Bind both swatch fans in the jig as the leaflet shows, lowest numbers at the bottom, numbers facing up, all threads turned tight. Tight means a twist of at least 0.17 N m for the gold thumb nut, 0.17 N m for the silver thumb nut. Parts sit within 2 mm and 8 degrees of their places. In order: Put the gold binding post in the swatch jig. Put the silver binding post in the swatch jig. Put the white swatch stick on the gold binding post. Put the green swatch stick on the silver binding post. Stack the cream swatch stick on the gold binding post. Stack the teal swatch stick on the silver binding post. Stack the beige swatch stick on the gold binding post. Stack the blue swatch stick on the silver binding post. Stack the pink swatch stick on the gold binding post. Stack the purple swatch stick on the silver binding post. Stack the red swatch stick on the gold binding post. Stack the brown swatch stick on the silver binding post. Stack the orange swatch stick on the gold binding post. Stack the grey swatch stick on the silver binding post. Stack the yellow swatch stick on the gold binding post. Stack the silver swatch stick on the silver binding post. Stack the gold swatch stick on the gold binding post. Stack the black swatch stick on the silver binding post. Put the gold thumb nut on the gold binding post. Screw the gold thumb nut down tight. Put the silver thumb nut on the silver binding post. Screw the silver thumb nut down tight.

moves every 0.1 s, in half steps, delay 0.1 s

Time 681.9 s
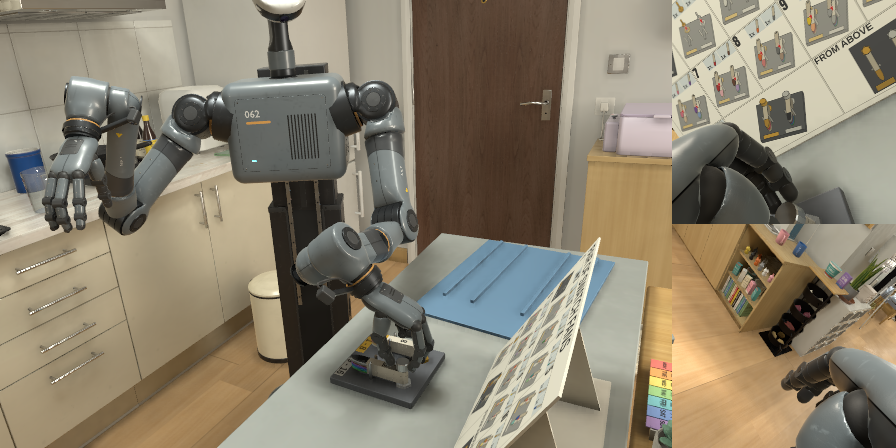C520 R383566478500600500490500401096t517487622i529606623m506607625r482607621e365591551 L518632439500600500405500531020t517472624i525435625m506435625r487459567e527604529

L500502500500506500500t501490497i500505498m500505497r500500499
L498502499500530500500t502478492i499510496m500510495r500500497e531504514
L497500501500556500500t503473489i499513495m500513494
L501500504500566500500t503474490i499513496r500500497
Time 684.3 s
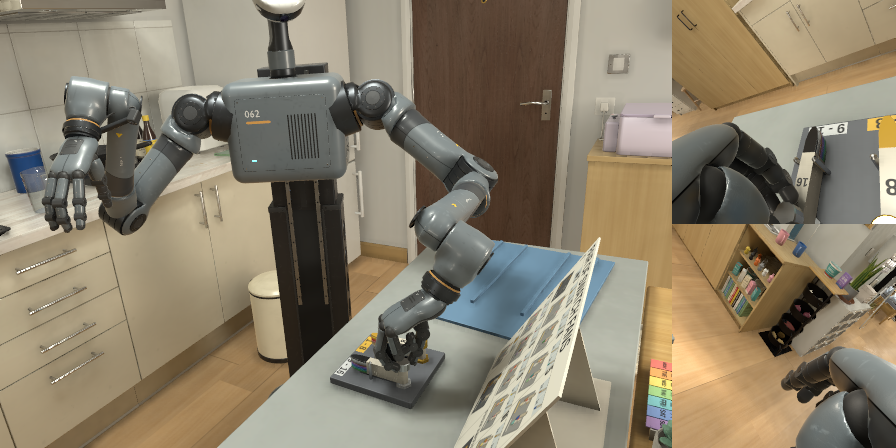C520 R383566478500600500490500401096t517487622i529606623m506607625r482607621e365591551 L519632440500600499600500507014t517468623i525438624m506436624r486457557e569580525

L501500498503570499500
L501500498503570499500t502480493i499510497
L501498498500564500500
L501498498500540500500
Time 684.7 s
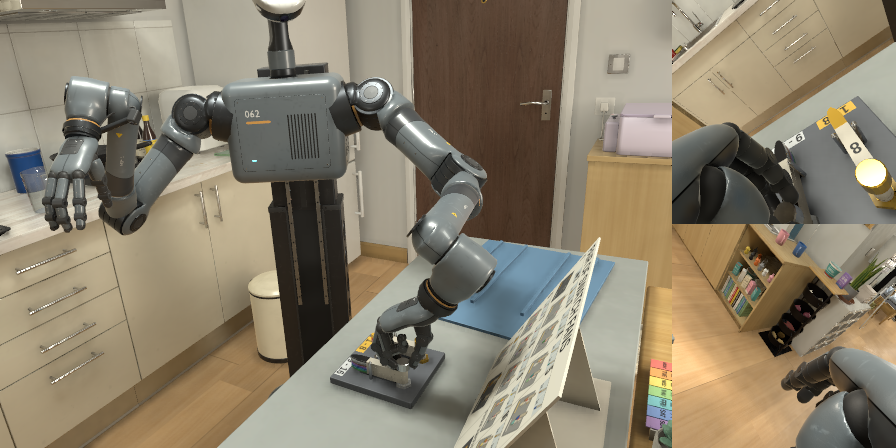C520 R383566478500600500490500401096t517487622i529606623m506607625r482607621e365591551 L520632440500600500590500456014t517468623i525438624m506436624r486457557e559575512

hold
hold
hold
Lt500490497i500505499m500506498
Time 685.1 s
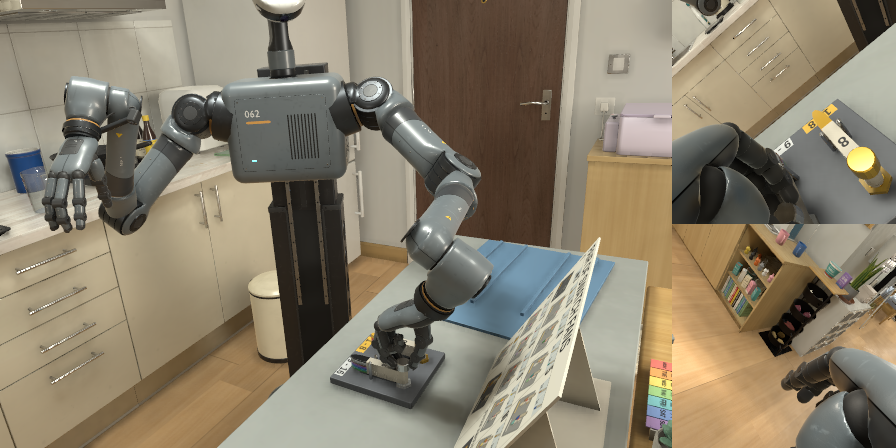C520 R383566478500600500490500401096t517487622i529606623m506607625r482607621e365591551 L520632440500600500584501446014t517468623i525438624m506436624r486457557e555573508

L501500498498492499500t501500500i500501500m500501500
L503498499498458499500t500501500i500499500m500499500
L504498501500420500500t500501500i500499500m500498500
L503498505500404500500t500501500i500498500m500498500
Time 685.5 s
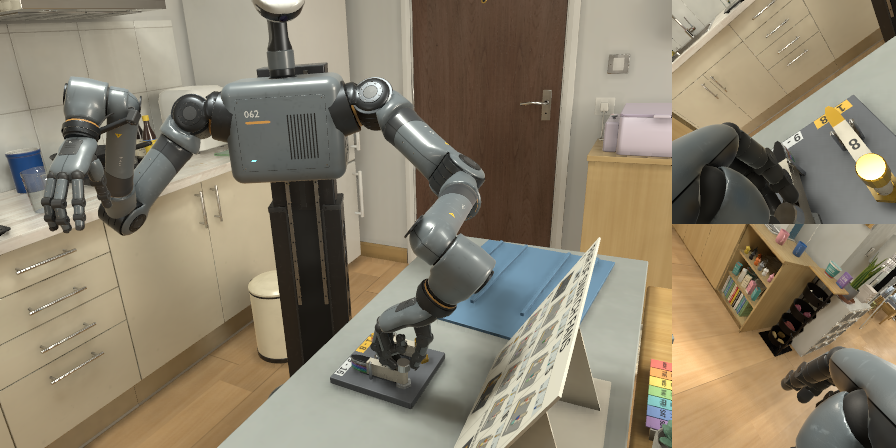C520 R383566477500600500490500401096t517487622i529606623m506607625r482607621e365591551 L520632440501600500594499465018t517470623i525436624m506435624r486457557e558575511

L500498506499398502500t500502500i500497500m500498500
L499500504499398502500t500506500i501495500m500496500r500501504
L497500503499398502500m500495500r500502506
L495500503497398501500i500497500m500497500r500502507
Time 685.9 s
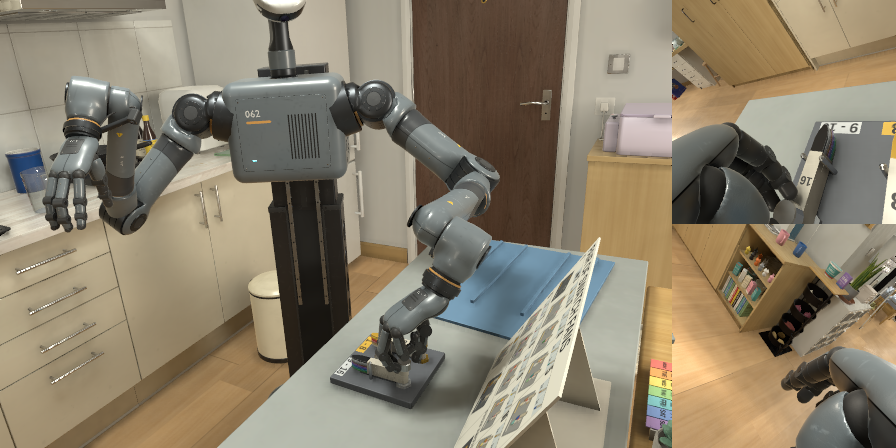C520 R383566478500600500490500401096t517487622i529606623m506607625r482607621e366591551 L520632440501600501593499538025t517474623i525432624m506431625r487458559e571581528

L493500502497398501500i500498500r500501505e500542561
L493500502497398501500m500501500r500500504
L494498500497398501500
L494500500497398501500r500500502
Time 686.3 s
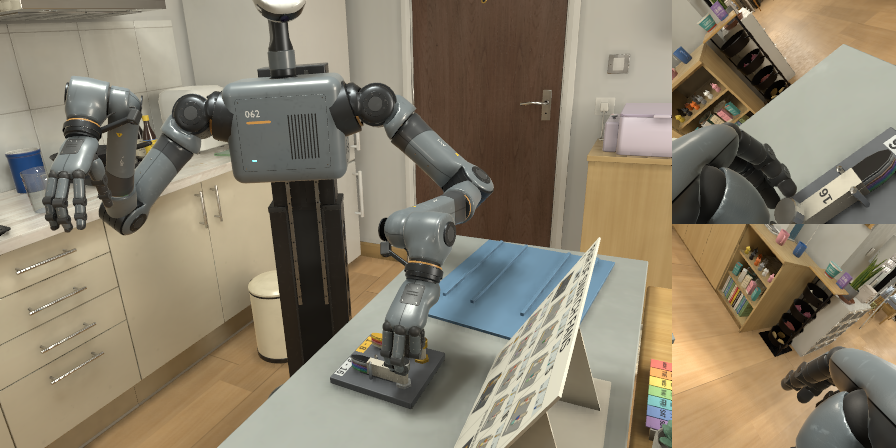C520 R383566478500600500490500401096t517487622i529606623m506607625r482607621e365591551 L519632441500600501542499591030t517476623i526430624m506429625r487460565e572589541

L494500498498398499500
L494502498500396500500
L497500497500398500500
L497500497501398498500
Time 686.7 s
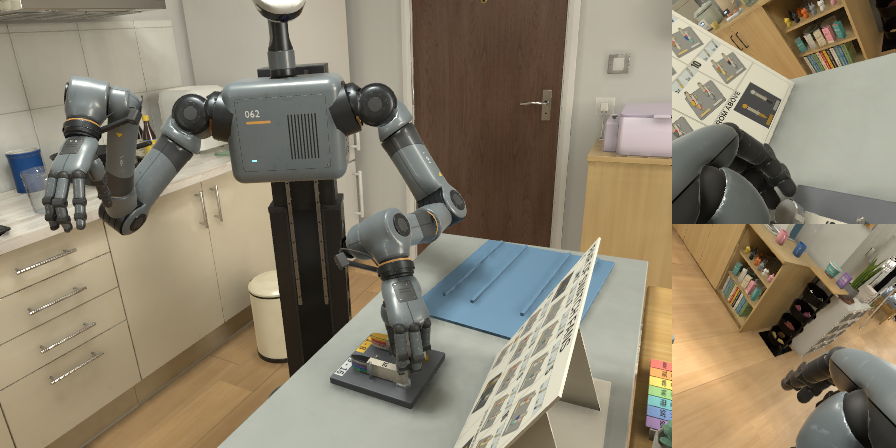C520 R383566478500600500490500401096t517487622i529606623m506607625r482607621e365591551 L518632441499600500468499595030t517476623i526430624m506430625r487460567e557601542

L497500497501398498500
L497500497501398498500
L499500497501404498500e415490444
L498500499501440496500
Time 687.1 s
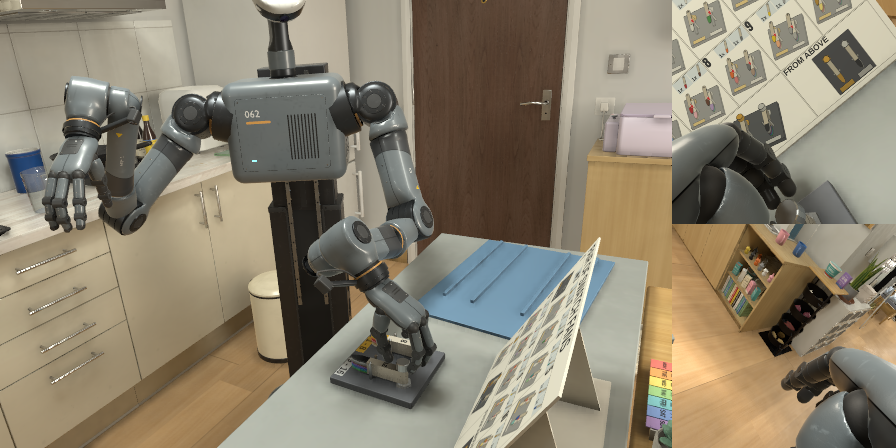C520 R383566478500600500490500401096t517487622i529606623m506607625r482607621e365591551 L518632440499600500416499555030t517476623i526430624m506430625r487460567e536604533

hold
hold
L502498501500500500500
Lt500498500i500502500m500503500
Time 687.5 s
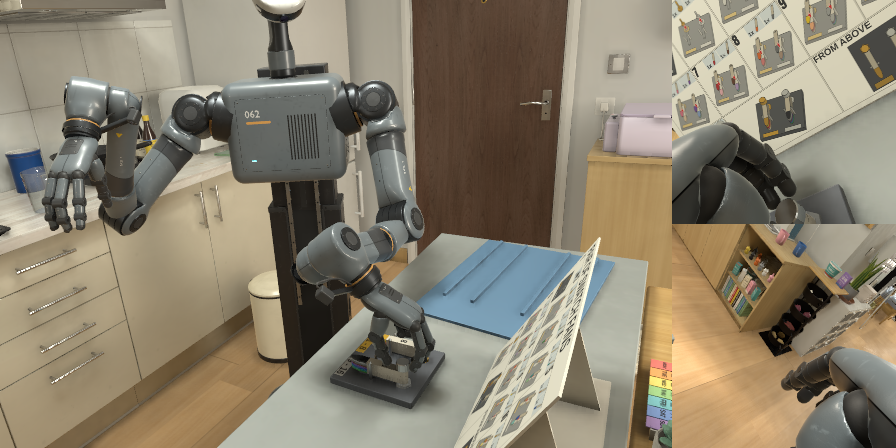C520 R383566478500600500490500401096t517487622i529606623m506607625r482607621e365591551 L518632440500600500405500531030t517476623i526430624m506430625r487460567e530603528

L501500498t500496500i500504500m500505500
L501500496m500505500
Li500504500m500505500
Lt500497500i500504500m500504500
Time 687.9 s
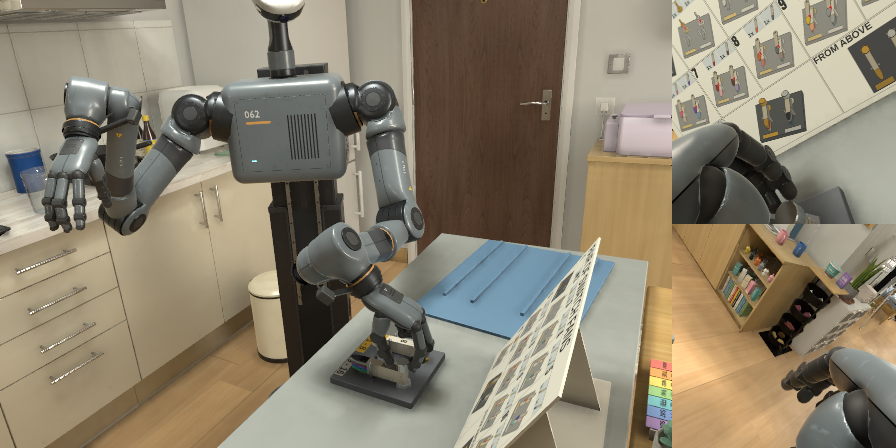C520 R383566478500600500490500401096t517487622i529606623m506607625r482607621e365591551 L518632439500600500405500531022t517473623i525433624m506434625r487460567e530603528

L500500500i500504500
L500500500500504500500t500497500m500501500
L498502499500530500500t501496499m500504498
L497502501500556500500t502483495i499507498m500509496r500500497
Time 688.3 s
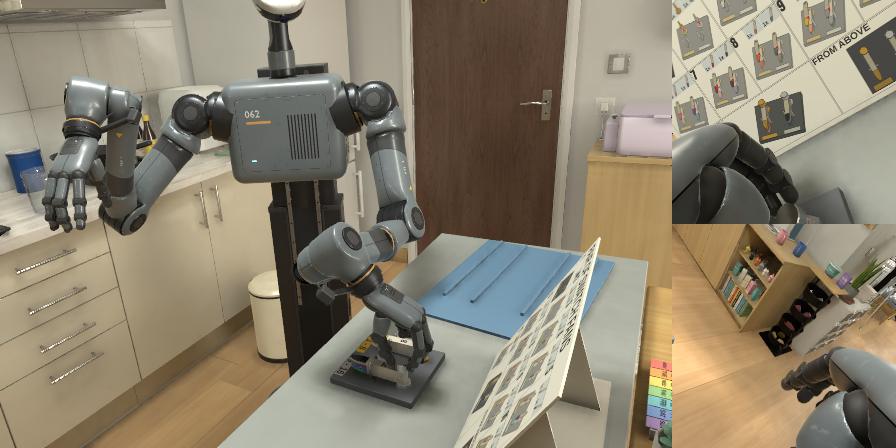C520 R383566478500600500490500401096t517487622i529606623m506607625r482607621e365591551 L518632439500600500405500532018t517472623i525437625m506437625r487460567e530603528

L501502504500566500500t503473489i499513495m500514493
L501502504500568500500t503470488i499515494m500515493r500500497
L501500504500570500500i499516494m500516493r500500497e568494536
L499500502499570502500t502473489r500500497
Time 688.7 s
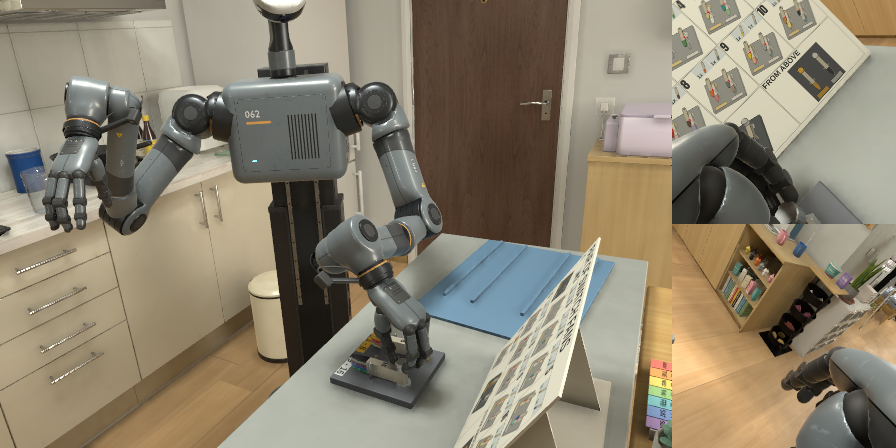C520 R383566478500600500490500401096t517487622i529606623m506607625r482607621e365591551 L518632440501600500434500575014t518469622i525438624m506438624r487460564e541604535

L499500502499570502500t502474490i499514495m500515494r500500497
L499500504500570500500t501477492i499512496m500513495r500500497
L501500503500570500500t501480493i499511497m500511496
L501502503501570503500t500482494i499509497m500510496r500499497
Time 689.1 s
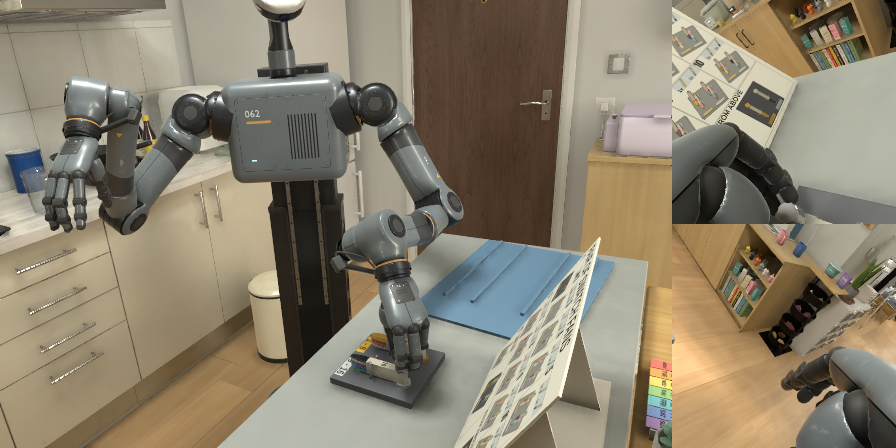C520 R383566478500600500490500401096t517487622i529606623m506607625r482607621e366591551 L518632440501600500474500597014t518469623i525438624m506438624r487460560e555601541

L501502503501570503500t500485495i499508497m500509496
L503502503500570500500t500487496i499507498m500508497
L503502503500570500500t500488496r500499499
L504502501501568503500t500486496m500509497
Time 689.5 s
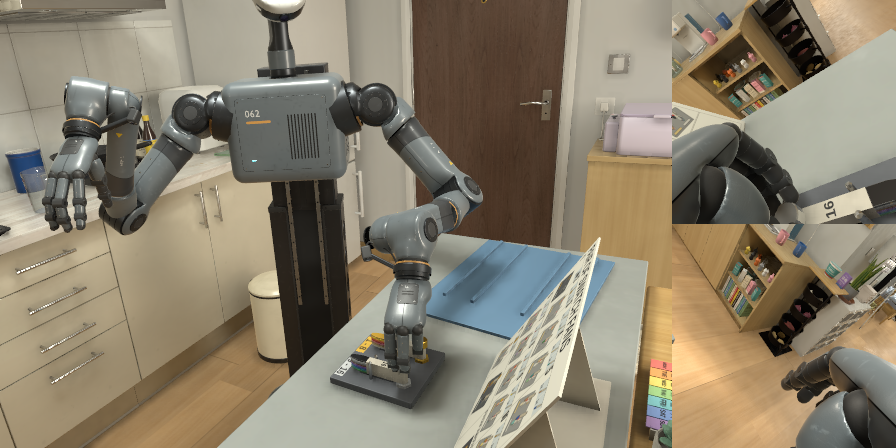C520 R383566478500600500490500401096t517487622i529606623m506607625r482607621e366591551 L518632440501600499533500595015t517469623i525437624m506438624r487459557e566594543

L504502501502570501500t500484495i499509497m500510496r500499499
L504500501502570501500t500482495
L504502501502570501500
L504502499502568501500t501482494
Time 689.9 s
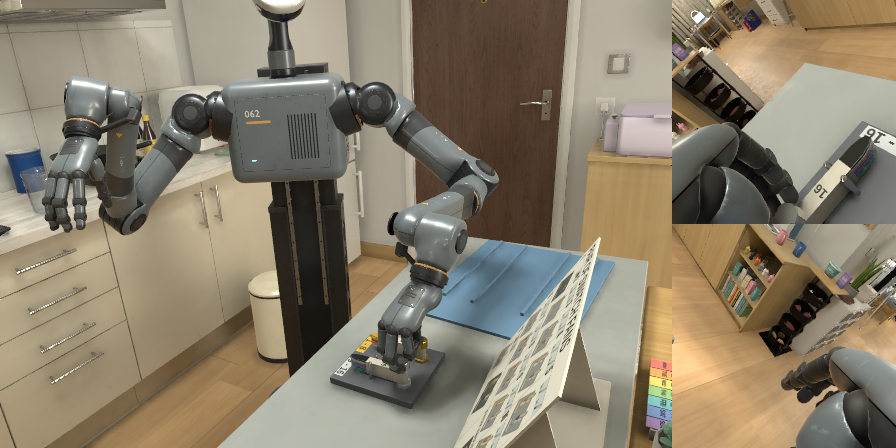C520 R383566478500600500490500401096t517487622i529606623m506607625r482607621e365591551 L518632441501600499575500566015t517470623i525438624m506438625r486458556e574585537

L504500499502570501500t501483495
L504502499502570501500
L503502499502570501500t501485495i499507498
L503500499503570499500m500509496
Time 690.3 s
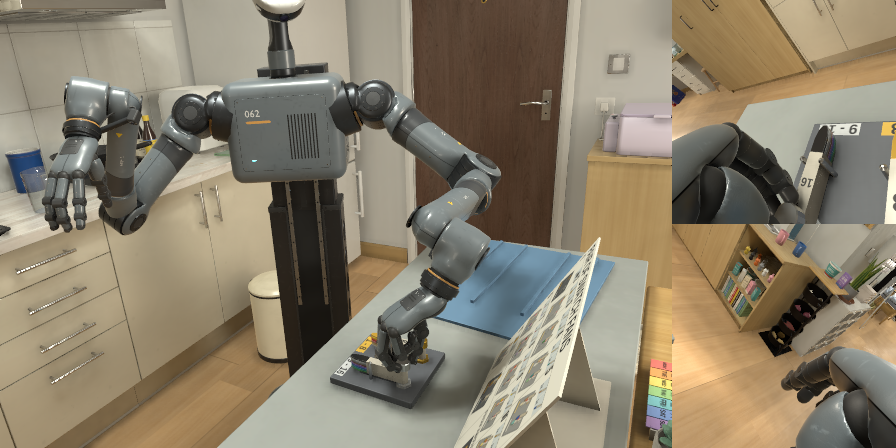C520 R383566478500600500490500401096t517487622i529606623m506607625r482607621e365591551 L519632440500600499596500526015t516469623i525438624m506438625r486457556e572579528

L503500499503570499500t501486496
L503502499501570498500m500509497
L503502499500570500500t501485496
L503500497501566498500
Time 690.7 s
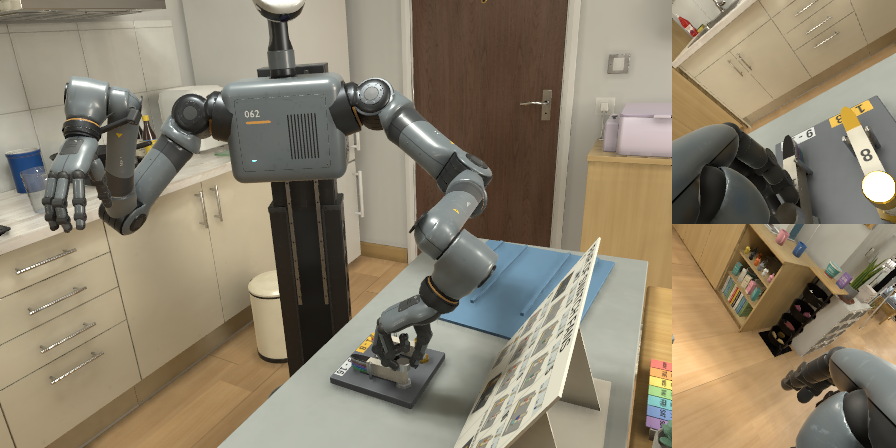C520 R383566478500600500490500401096t517487622i529606623m506607625r482607621e365591551 L519632440500600499595500468015t517470623i525438624m506438625r486457556e563576515

L501500498501542498500
hold
Lt500492498i500504499m500506498
hold
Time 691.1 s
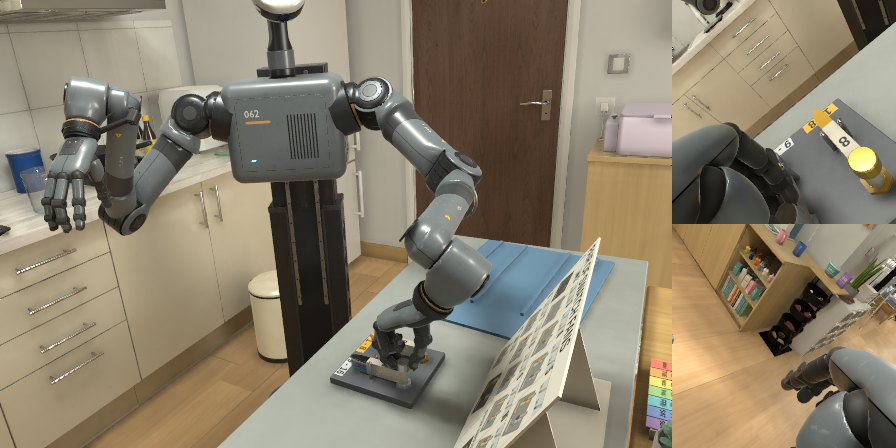C520 R383566478500600500490500401096t517487622i529606623m506607625r482607621e365591551 L519632440500600500584500446015t517470623i525438624m506438625r486457556e556573508

Lt500491497
Lt500490497m500507497
Lt500494498i500503499m500504498
L503502499t500498500i500501500m500501500
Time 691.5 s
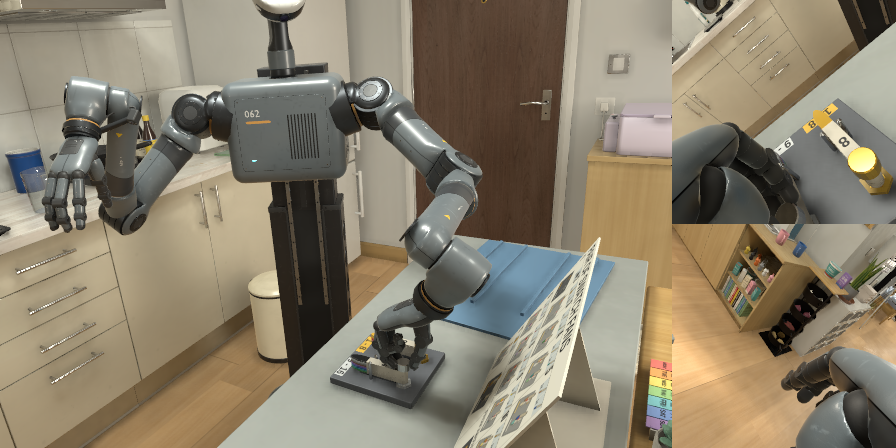C520 R383566478500600500490500401096t517487622i529606623m506607625r482607621e365591551 L519632440500600500584500446016t517470623i525438624m506438625r486457556e556573508

L503500499500494500500t500501500i500499500m500499500
L503500499500458500500t500501500i500499500m500499500
L504500501500420500500t500502500i500498500m500498500
L503498505499402502500t500502500i500497500m500498500
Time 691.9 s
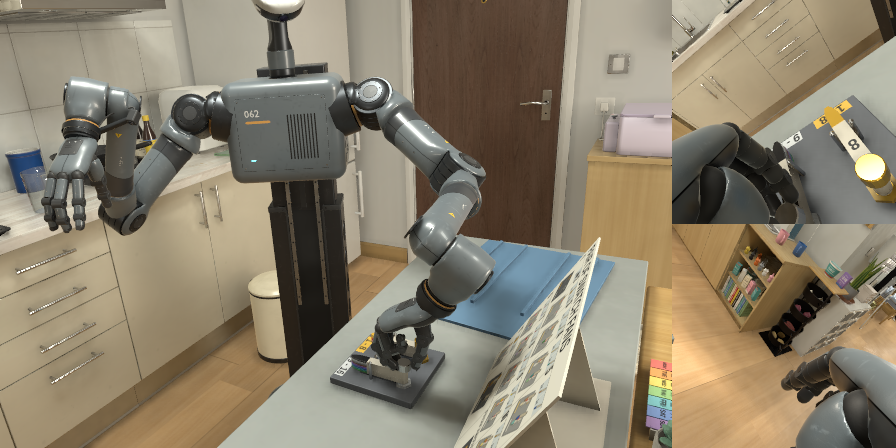C520 R383566477500600500490500401096t517487622i529606623m506607625r482607621e365591551 L520632440501600500594499465019t516472623i525436624m506436625r486457556e559574511

L501498504499398502500t500505500i501494500m500493500r500501502
L497498503499398502500t500504500r500501505
L493498502497400501500r500500506
L493498502497398501500m500499499r500501505
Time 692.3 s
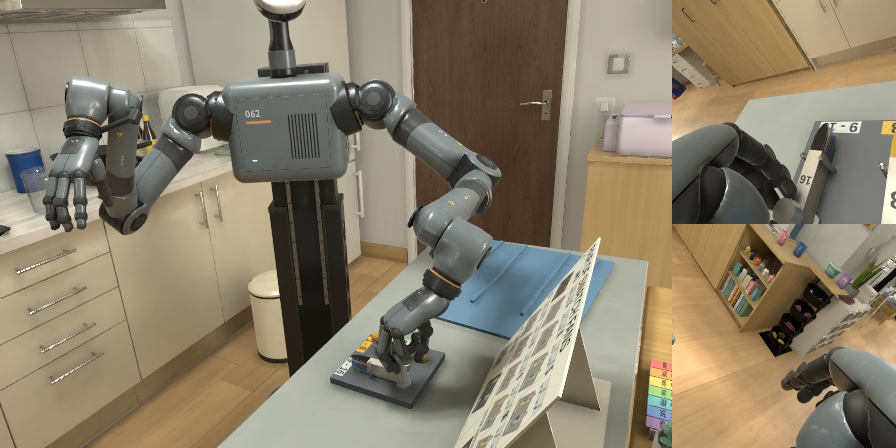C520 R383566478500600500490500401096t517487622i529606623m506607625r482607621e366591551 L520632441501600501593499538030t516476623i526431625m506429625r487459559e572579528

L493498502497398501500r500501505
L493498502497398501500m500501500r500501504
L491500501497400501500
L492500499497398501500r500500502
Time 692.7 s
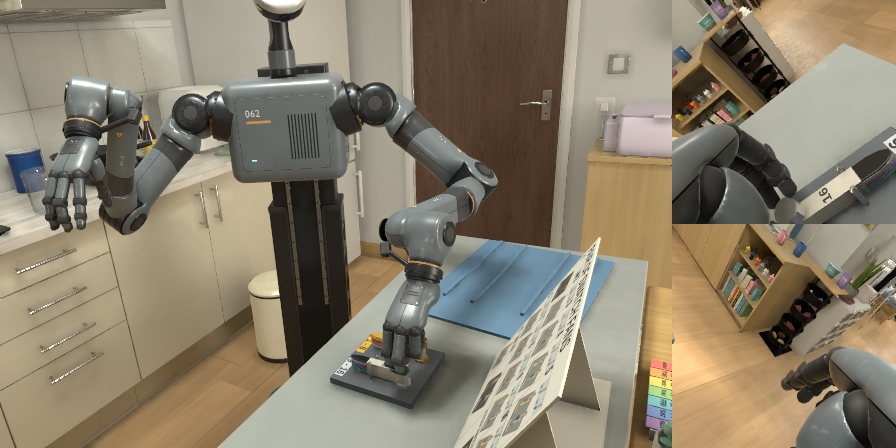C520 R383566478500600500490500401096t517487622i529606623m506607625r482607621e365591551 L519632441500600501542499591030t516477623i526430625m506429625r487459565e574586540

L492498498498398499500
L495498496498398499500
L497500497498396499500
L497498497499398497500
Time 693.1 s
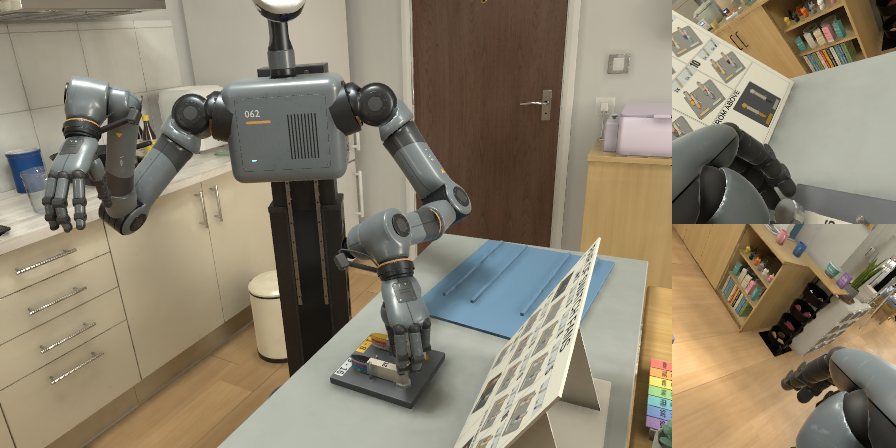C520 R383566478500600500490500401096t517487622i529606623m506607625r482607621e365591551 L518632441499600500468499595030t516477623i526430625m506430625r487459567e559599541

L497498495501396498500
L497498495501398498500
L497498497501406498500e412494445
L496498499501440498500
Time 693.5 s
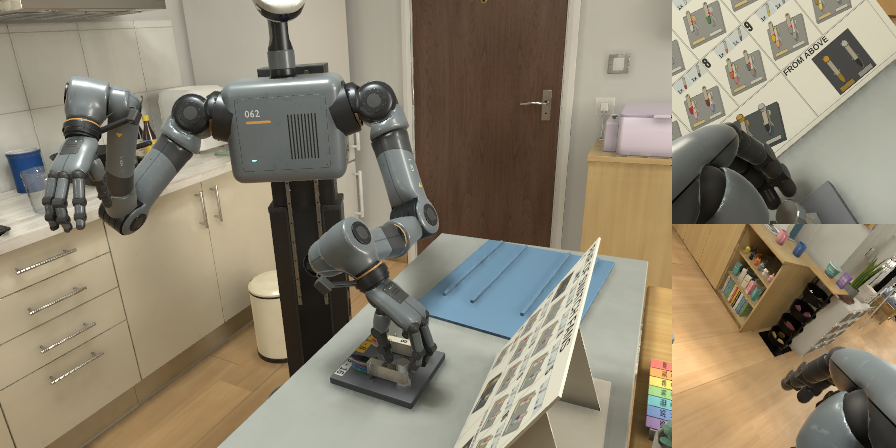C520 R383566478500600500490500401096t517487622i529606623m506607625r482607621e365591551 L518632440499600500412499547030t516477623i526430625m506430625r487459567e539603532

hold
L502500501500496500500
hold
Lt500498500i500502500m500503500
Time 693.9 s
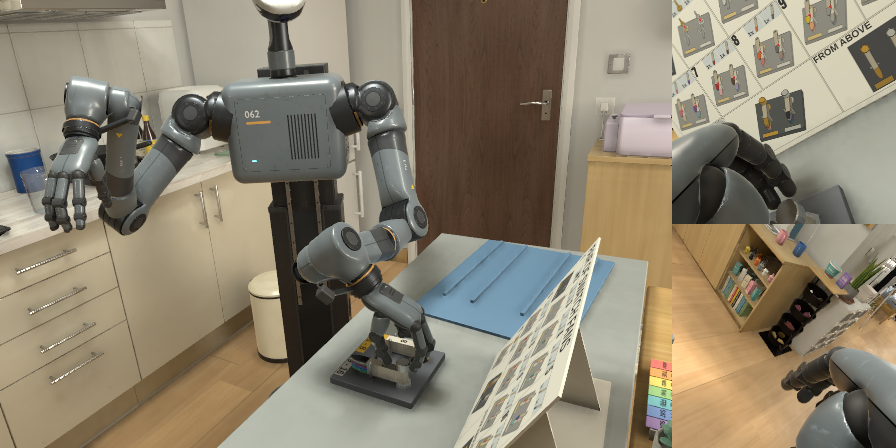C520 R383566478500600500490500401096t517487622i529606623m506607625r482607621e365591551 L518632440500600500405500531030t516477623i526430625m506430625r487459567e532602527

L499500497t500496500i500504500m500505500
L501500496t500496500i500504500m500505500
Lt500496500i500505500m500506500
Lt500496500i500505500
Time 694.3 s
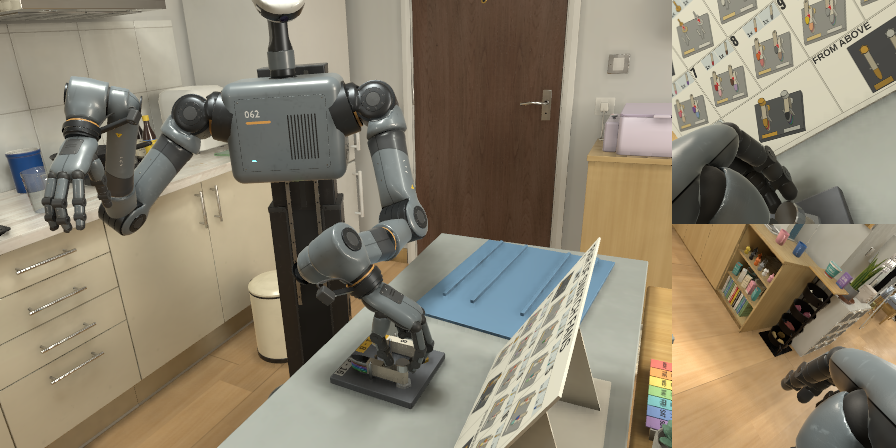C520 R383566478500600500490500401096t517487622i529606623m506607625r482607621e365591551 L518632439500600500405500531023t516474623i525433625m506434625r487459567e532602527

hold
L500502500500504500500t501496499m500503498
L498502499500528500500t502484495i500506498m500509496r500500497
L497502501500556500500t502479493i499509497m500511495
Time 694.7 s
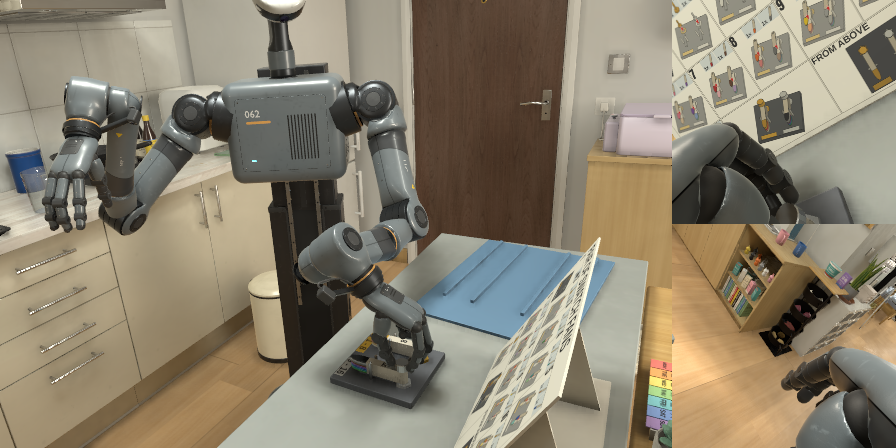C520 R383566478500600500490500401096t517487622i529606623m506607625r482607621e365591551 L518632439500600500406500535017t517471623i525437625m506437625r487459567e532602527

L499500504500568500500r500500497e566504538
L501500504500570500500t501482494i499509497r500500497
L499500502500570500500t501481493i499510496r500500497
L499500502500570500500t502479493i499511496m500511495r500500497
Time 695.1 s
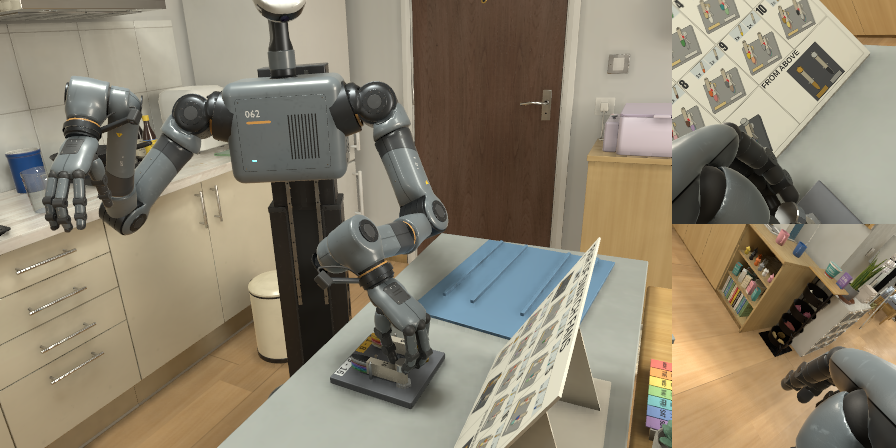C520 R383566478500600500490500401096t517487622i529606623m506607625r482607621e365591551 L518632440501600500435500576015t517469623i525438624m506438624r487459563e544603534

L499500504499568502500m500512495r500500497e566482531
L501500503499570502500t502482494i499509497m500511496
L501500503499570502500t502480493i499510497r500499497
L501500503499568502500t502481494
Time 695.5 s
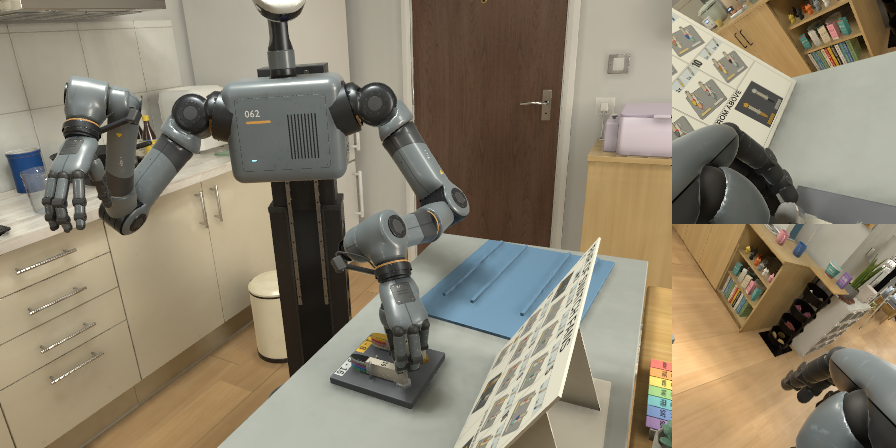C520 R383566478500600500490500401096t517487622i529606623m506607625r482607621e365591551 L518632440501600500481500598015t517469623i525438624m506438624r487459559e558599540

L501502503500568500500t501482494i499509497m500510496r500499498
L503502503500570500500t501483494r500499499
L504500501502570501500t501484495i499508497m500509496r500499499
L504500501501568503500t501485495
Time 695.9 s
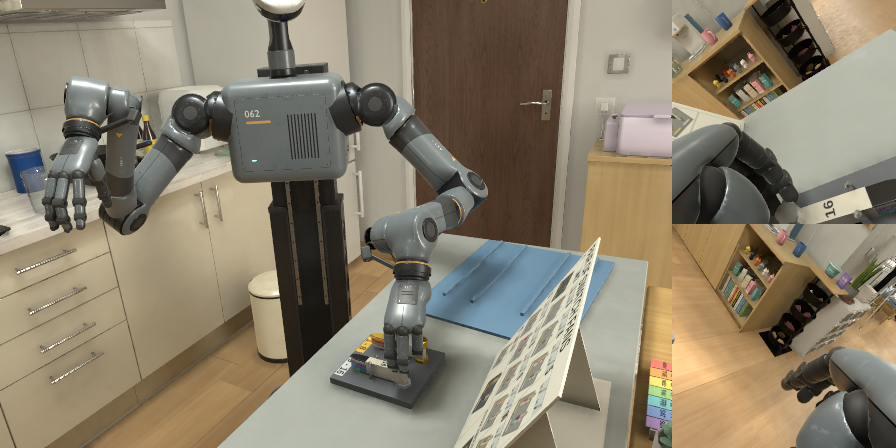C520 R383566478500600500490500401096t517487622i529606623m506607625r482607621e366591551 L518632440501600499527500596015t517469623i525438624m506438624r487458557e569592542

L504502501501568503500
L504500501502570501500
L504500499502570501500t502481494i499509497m500510496
L504502499502570501500t502479493i499510497m500511496
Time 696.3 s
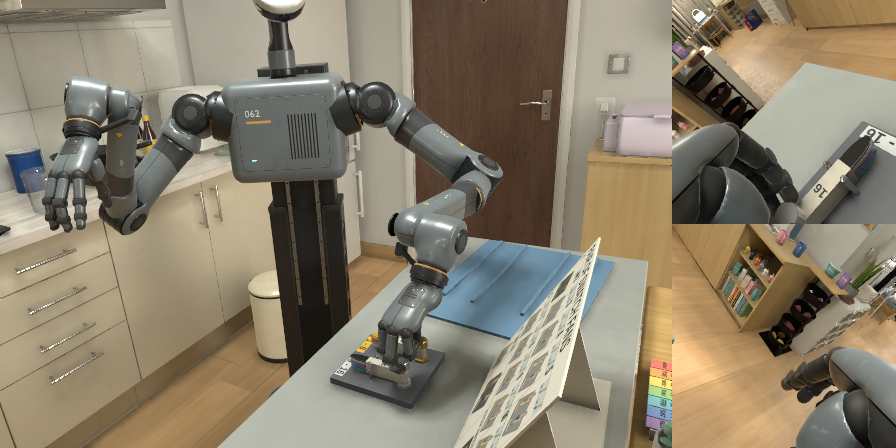C520 R383566478500600500490500401096t517487622i529606623m506607625r482607621e365591551 L518632441501600499571500571015t517469623i525438624m506438624r486457556e576582537

L504500499502570501500t502479492m500511495
L503500499502570501500
L503500499500570500500t502480493
L503500499501570498500
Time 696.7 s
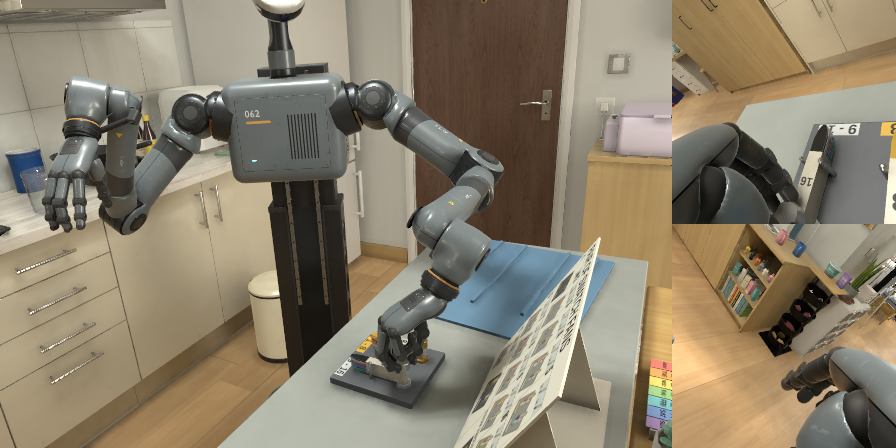C520 R383566478500600500490500401096t517487622i529606623m506607625r482607621e365591551 L519632441500600500597500526014t517469622i525437624m506438624r486457556e573577527

L503500499501568498500
L503500499501568498500t501481494m500511496
L503500499501570498500
L503500499501566498500
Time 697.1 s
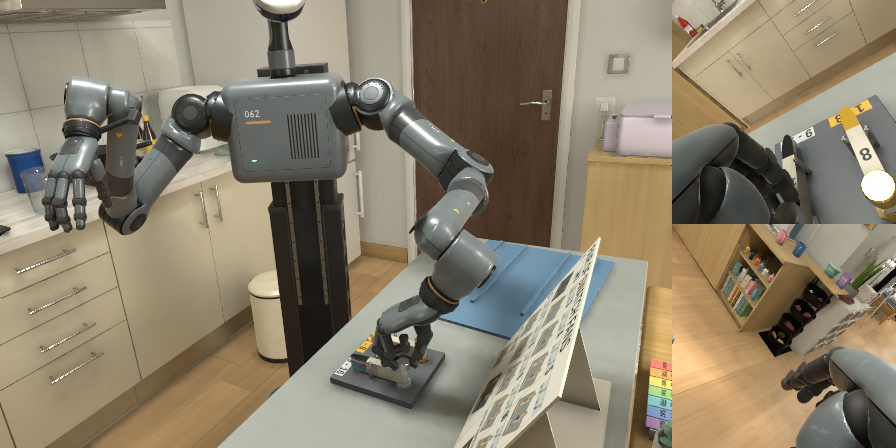C520 R383566478500600500490500401096t517487622i529606623m506607625r482607621e365591551 L519632440500600499597500474014t517469623i525437624m506438624r486457556e564574515

L501500498500542500500t501483494i499509497m500510496
Lt501486496i499507498m500509497
Lt501491497i500505498m500506497
hold
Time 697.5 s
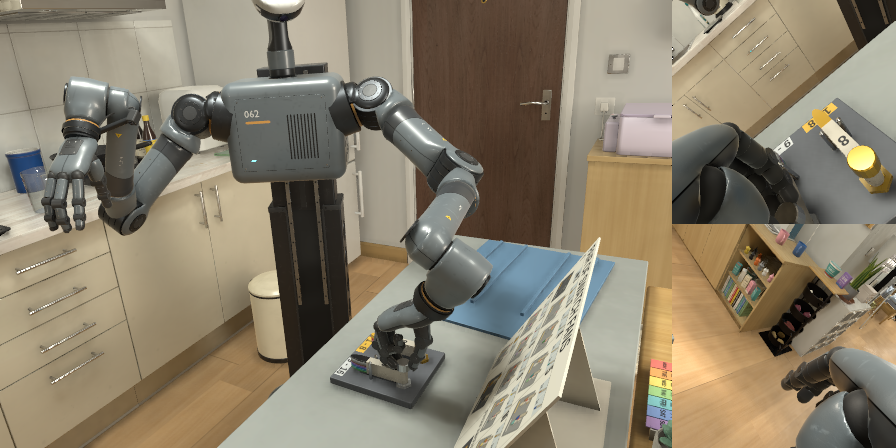C520 R383566477500600500490500401096t517487622i529606623m506607625r482607621e365591551 L520632440500600500584500445015t516469623i525438624m506438624r486457556e557572508

hold
Lt501487496i500506498m500507497
Lt501488497i500505499m500506498
L503500499t500496499i500502499m500502499
